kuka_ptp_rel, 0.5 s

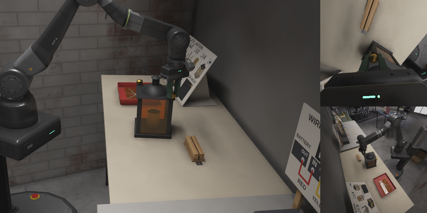R joints -32 45 61 0 74 -120, 605 267 198, 0 0 -100, -46 -89 0, 25. Torso joints 430. Base. Camera 1028 -965 738, -33 85 -42, 92 39 8

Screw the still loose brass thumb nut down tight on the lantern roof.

PTP_REL {A1 -0.03, A2 0.12, A3 -0.21, A4 0.06, A5 0.24, A6 29.03}
GRIP(0.4)
